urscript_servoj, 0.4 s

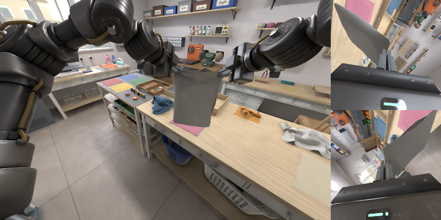R joints 122 30 -81 106 -71 -13 69, 619 -94 1317, 76 37 -53, -57 0 -82, 3. L joints 122 28 -81 105 -71 -13 69, 619 85 1317, 76 -38 -53, 57 0 82, 3. Torso joints 734. Base. Camera 137 21 1447, 80 19 -57, 23 -97 0
servoj([2.1255, 0.5186, -1.4146, 1.8434, -1.2382, -0.2313, 1.1990]) # right
rq_move(249) # right
servoj([2.1302, 0.4954, -1.4216, 1.8322, -1.2320, -0.2326, 1.2077]) # left
rq_move(249) # left
set_torso([0.734])
set_base([0.000, 0.000, 0.0000])

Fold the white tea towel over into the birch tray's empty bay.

servoj([2.1234, 0.5235, -1.4138, 1.8466, -1.2365, -0.2300, 1.1925]) # right
rq_move(255) # right
servoj([2.1296, 0.4949, -1.4238, 1.8326, -1.2348, -0.2343, 1.2061]) # left
rq_move(254) # left
set_base([0.000, 0.000, 0.2249])
